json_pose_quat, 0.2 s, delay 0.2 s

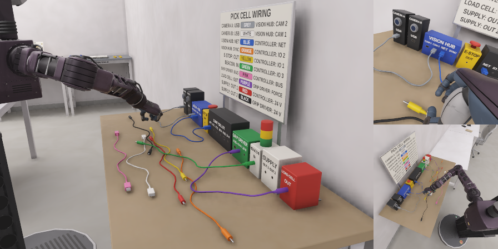R 456 -316 53, 17 37 -91, 91 -42 0, 11, tips 15 23 91, 15 57 91, 6 37 63, -8 34 56, -18 33 50. Base. Camera -224 -1340 417, 62 73 -30, 76 -65 -2
{"arm": {"position": [0.456, -0.316, 0.053], "rotation": [0.113, -0.826, -0.524, -0.175], "gripper": 0.011, "thumb": [0.015, 0.023, 0.091], "index": [0.015, 0.057, 0.091], "middle": [0.006, 0.037, 0.063], "ring": [-0.008, 0.034, 0.056], "little": [-0.018, 0.033, 0.050]}, "base": [0.000, 0.000, 0.000]}

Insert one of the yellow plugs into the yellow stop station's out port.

{"arm": {"position": [0.463, -0.302, 0.033], "rotation": [0.112, -0.828, -0.521, -0.175], "gripper": 0.007, "thumb": [0.015, 0.025, 0.091], "index": [0.015, 0.056, 0.091], "middle": [0.006, 0.037, 0.062], "ring": [-0.008, 0.034, 0.055]}}
